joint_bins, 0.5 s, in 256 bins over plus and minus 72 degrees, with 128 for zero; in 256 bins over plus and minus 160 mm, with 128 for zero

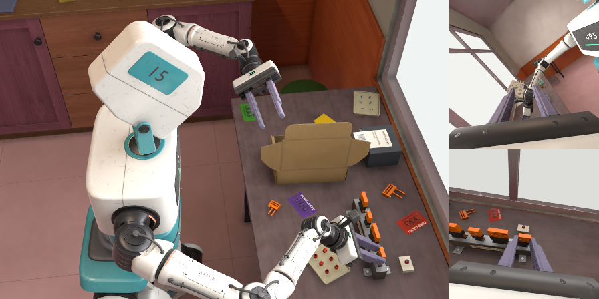R joints 77 28 -93 84 33 -56 -108, 694 -110 851, 76 7 -65, 9 -100 0, 32. L joints 85 85 -74 123 -12 42 -101, 393 130 1168, 21 -97 -8, -85 -15 -50, 50. Torso joints 313. Base. Camera 258 -986 2339, 1 65 -76, 100 -2 -1

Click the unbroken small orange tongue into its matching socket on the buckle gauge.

126 126 127 122 132 131 124 42 128 127 128 127 127 128 129 100 128 128 128 128
